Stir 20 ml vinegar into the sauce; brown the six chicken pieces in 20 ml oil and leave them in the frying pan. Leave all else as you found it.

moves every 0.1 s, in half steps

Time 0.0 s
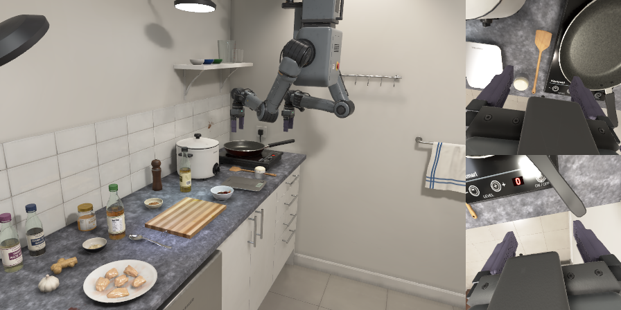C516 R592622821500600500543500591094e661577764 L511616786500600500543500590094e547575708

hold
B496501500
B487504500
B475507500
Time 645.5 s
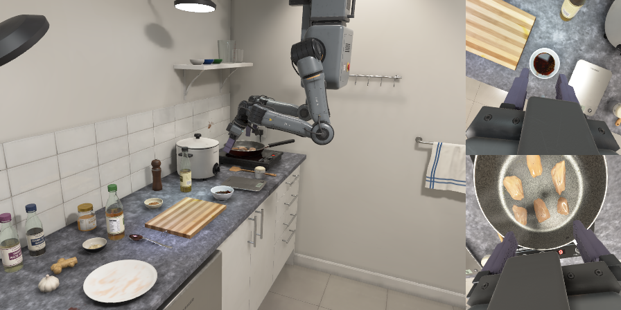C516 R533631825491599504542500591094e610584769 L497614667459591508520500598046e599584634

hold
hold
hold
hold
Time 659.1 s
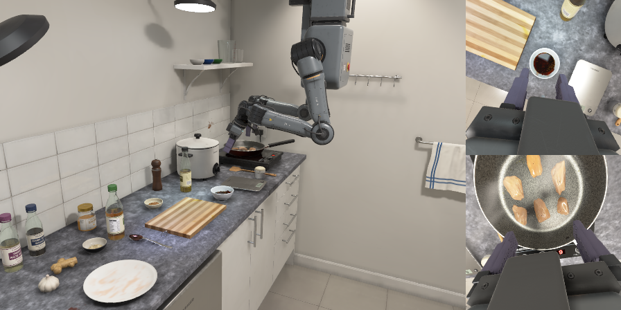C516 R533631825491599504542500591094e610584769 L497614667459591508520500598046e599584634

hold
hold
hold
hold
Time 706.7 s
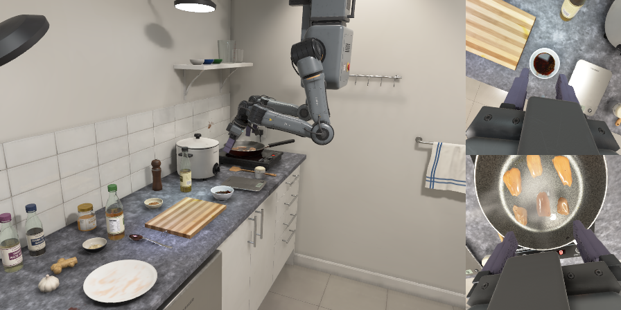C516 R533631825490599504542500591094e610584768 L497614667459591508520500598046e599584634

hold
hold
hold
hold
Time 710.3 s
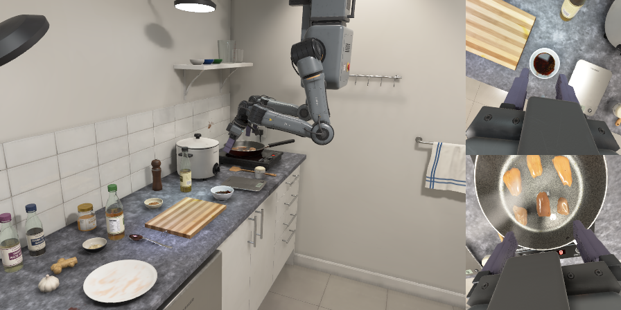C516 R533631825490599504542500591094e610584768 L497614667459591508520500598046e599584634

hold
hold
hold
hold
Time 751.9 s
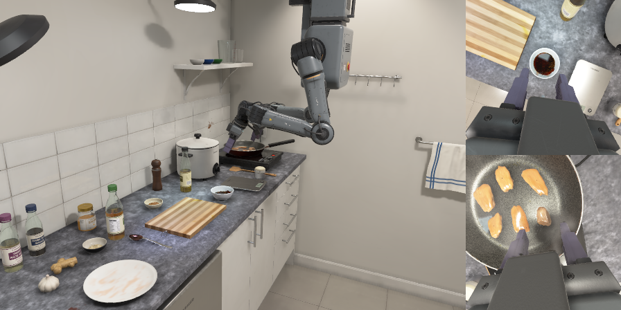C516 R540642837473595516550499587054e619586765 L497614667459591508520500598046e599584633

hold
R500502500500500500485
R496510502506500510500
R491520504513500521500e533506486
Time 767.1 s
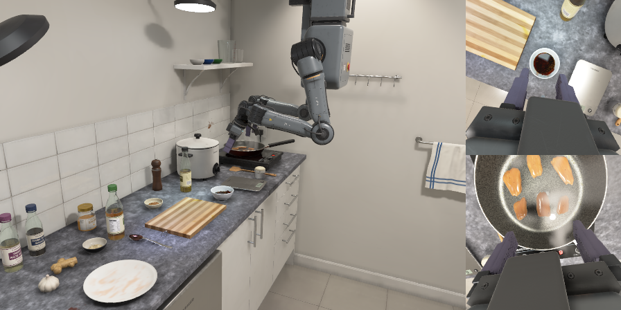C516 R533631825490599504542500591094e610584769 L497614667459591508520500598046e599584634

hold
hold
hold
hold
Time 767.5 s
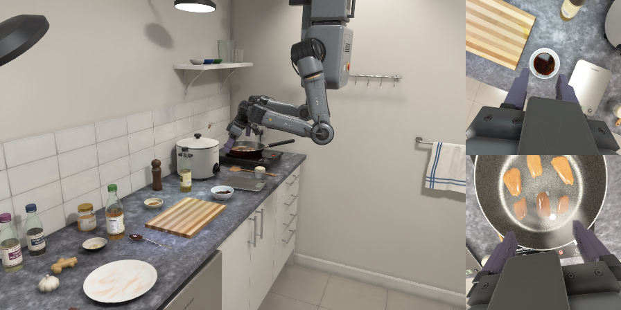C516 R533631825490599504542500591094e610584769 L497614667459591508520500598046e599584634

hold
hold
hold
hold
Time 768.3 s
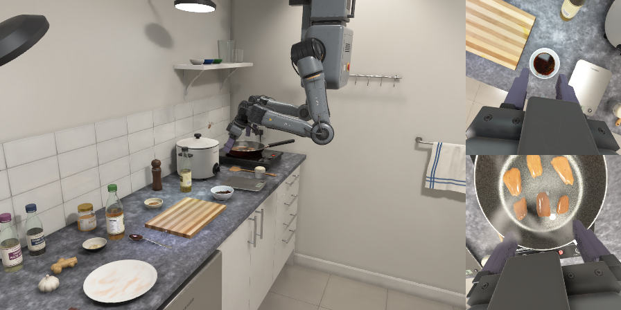C516 R533631825490599504542500591094e610584769 L497614667459591508520500598046e599584634

hold
hold
hold
hold
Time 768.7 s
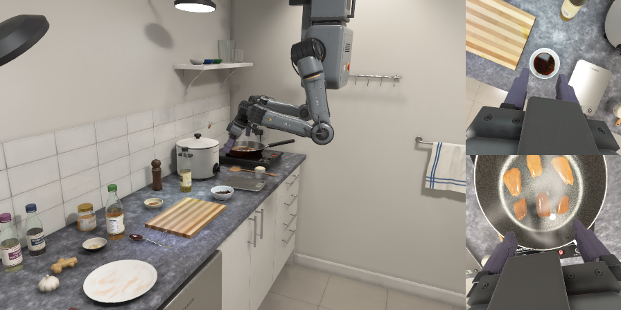C516 R533631825490599504542500591094e610584769 L497614667459591508520500598046e599584634

hold
hold
hold
hold
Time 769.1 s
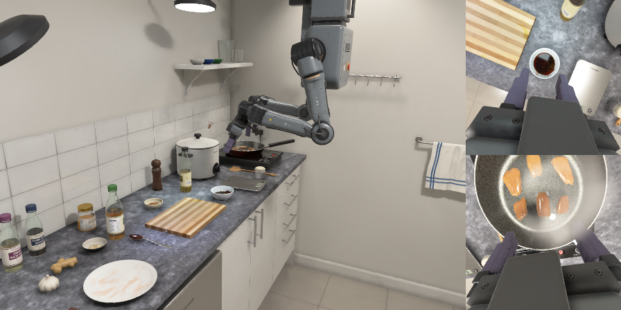C516 R533631825490599504542500591094e610584769 L497614667459591508520500598046e599584634

hold
hold
hold
hold
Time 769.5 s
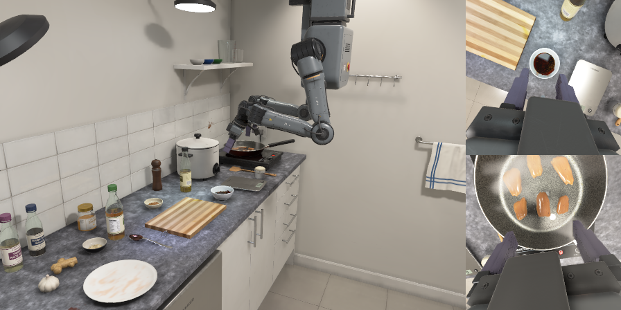C516 R533631825490599504542500591094e610584769 L497614667459591508520500598046e599584634

hold
hold
hold
hold
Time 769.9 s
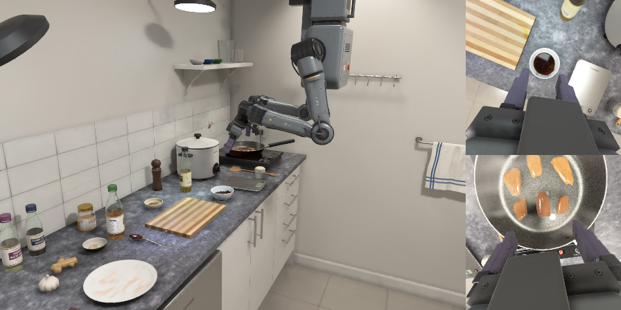C516 R533631825490599504542500591094e610584769 L497614667459591508520500598046e599584634

hold
hold
hold
hold
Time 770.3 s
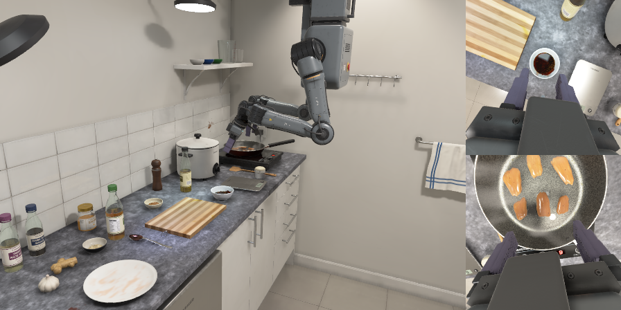C516 R533631825490599504542500591094e610584769 L497614667459591508520500598046e599584634

hold
hold
hold
hold
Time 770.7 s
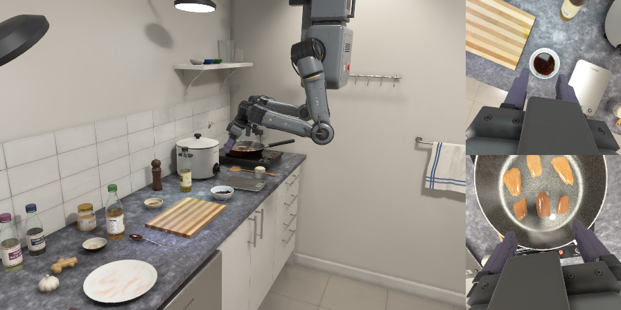C516 R533631825490599504542500591094e610584769 L497614667459591508520500598046e599584634

hold
hold
hold
hold
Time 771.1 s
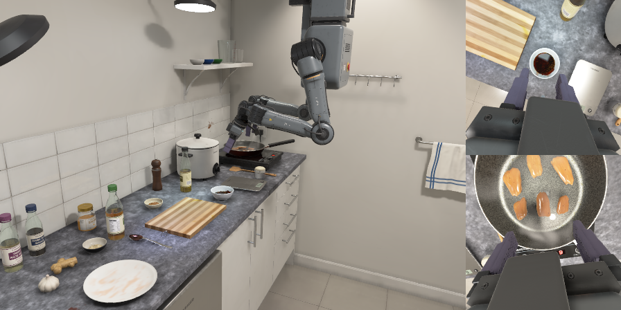C516 R533631825490599504542500591094e610584769 L497614667459591508520500598046e599584634

hold
hold
hold
hold
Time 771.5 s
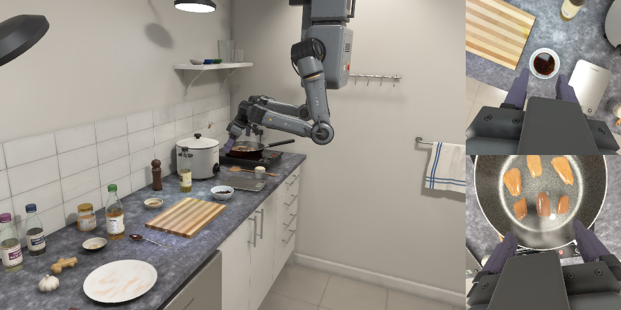C516 R533631825490599504542500591094e610584769 L497614667459591508520500598046e599584634

hold
hold
hold
hold
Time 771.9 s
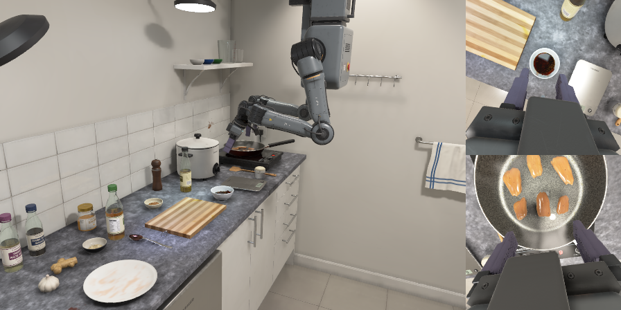C516 R533631825490599504542500591094e610584769 L497614667459591508520500598046e599584634

hold
hold
hold
hold
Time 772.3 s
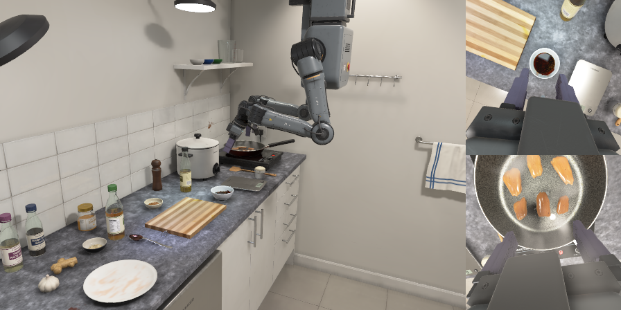C516 R533631825490599504542500591094e610584769 L497614667459591508520500598046e599584634

hold
hold
hold
hold
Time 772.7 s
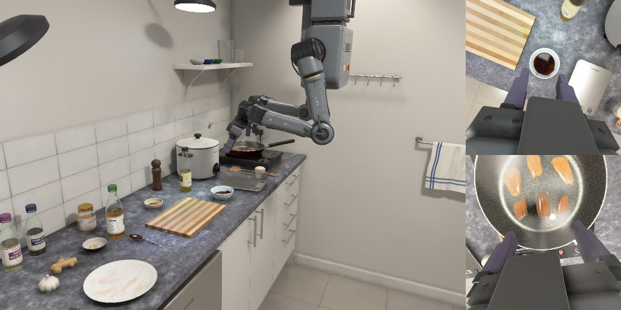C516 R533631825490599504542500591094e610584769 L497614667459591508520500598046e599584634

hold
hold
hold
hold
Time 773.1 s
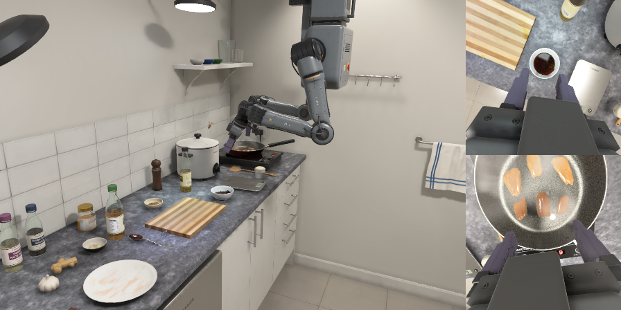C516 R533631825490599504542500591094e610584769 L497614667459591508520500598046e599584634

hold
hold
hold
hold
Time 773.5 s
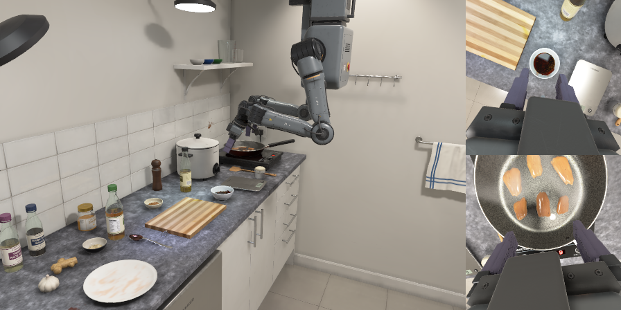C516 R533631825490599504542500591094e610584769 L497614667459591508520500598046e599584634

hold
hold
hold
hold
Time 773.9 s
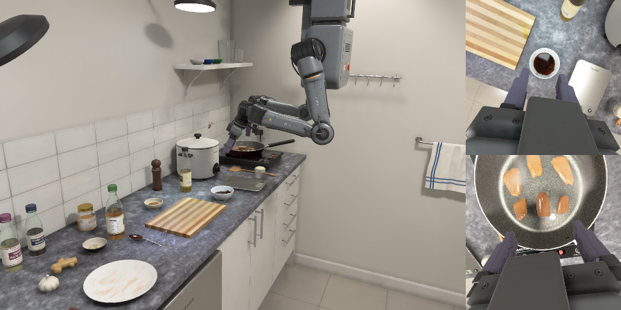C516 R533631825490599504542500591094e610584769 L497614667459591508520500598046e599584634

hold
hold
hold
hold
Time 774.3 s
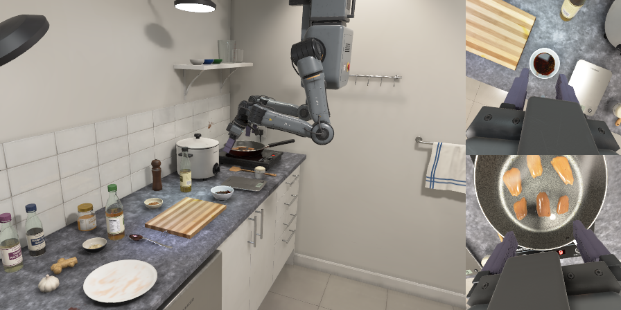C516 R533631825490599504542500591094e610584769 L497614667459591508520500598046e599584634

hold
hold
hold
hold
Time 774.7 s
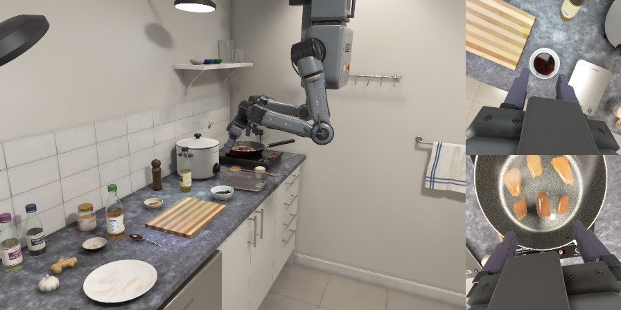C516 R533631825490599504542500591094e610584769 L497614667459591508520500598046e599584634

hold
hold
hold
hold
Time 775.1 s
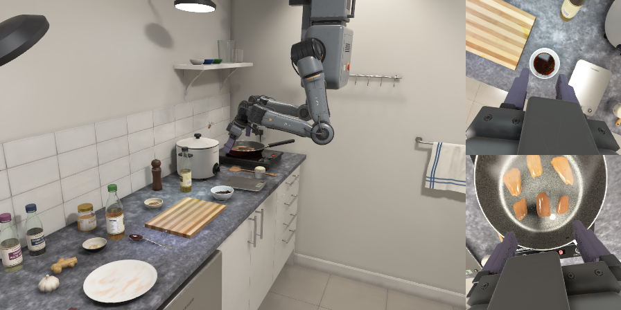C516 R533631825490599504542500591094e610584769 L497614667459591508520500598046e599584634

hold
hold
hold
hold
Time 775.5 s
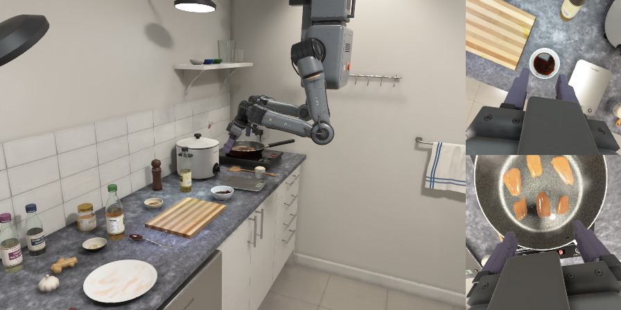C516 R533631825490599504542500591094e610584769 L497614667459591508520500598046e599584634

hold
hold
hold
hold
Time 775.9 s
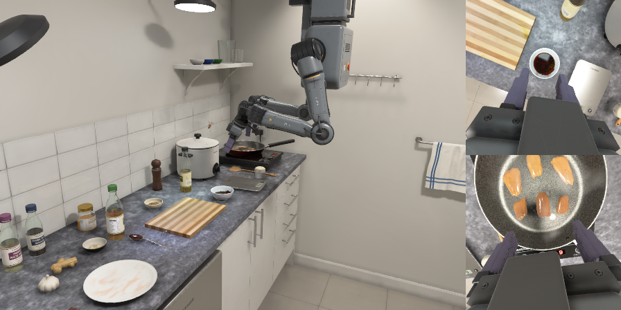C516 R533631825490599504542500591094e610584769 L497614667459591508520500598046e599584634

hold
hold
hold
hold
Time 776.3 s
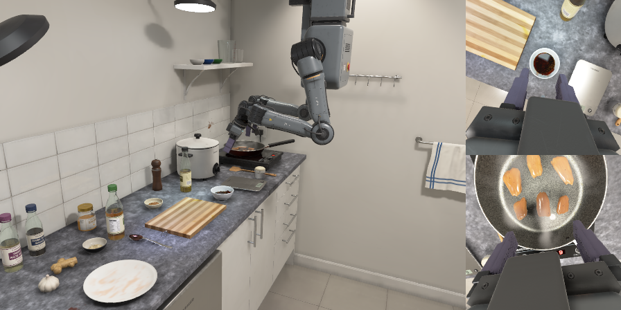C516 R533631825490599504542500591094e610584769 L497614667459591508520500598046e599584634

hold
hold
hold
hold
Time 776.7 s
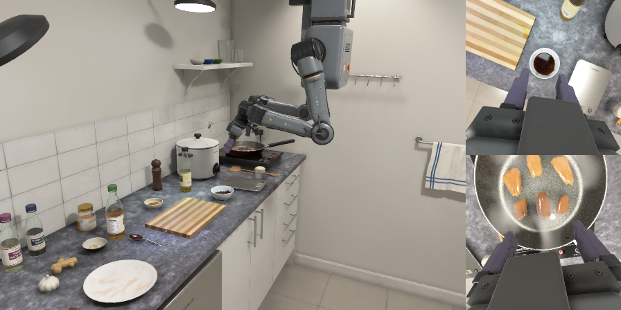C516 R533631825490599504542500591094e610584769 L497614667459591508520500598046e599584634

hold
hold
hold
hold
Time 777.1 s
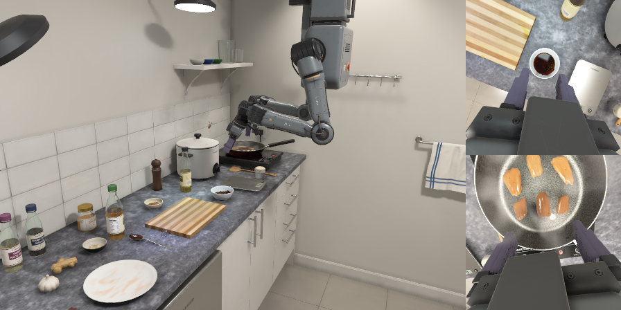C516 R533631825490599504542500591094e610584769 L497614667459591508520500598046e599584634

hold
hold
hold
hold
